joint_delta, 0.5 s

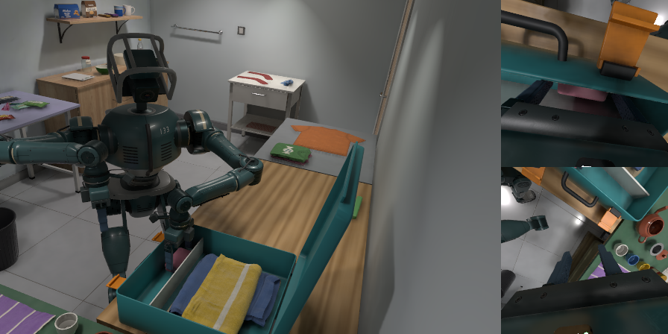R joints 112 50 -96 112 -78 91 -28, 431 -194 1003, 11 2 -99, 99 0 11, 50. L joints 82 19 -90 95 -98 87 -61, 442 26 830, 0 -1 -100, -69 72 -1, 110. Torso joints 321. Base. Camera 1368 -237 1646, -79 42 -45, 43 90 9

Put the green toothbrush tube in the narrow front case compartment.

L557502543511560558505500
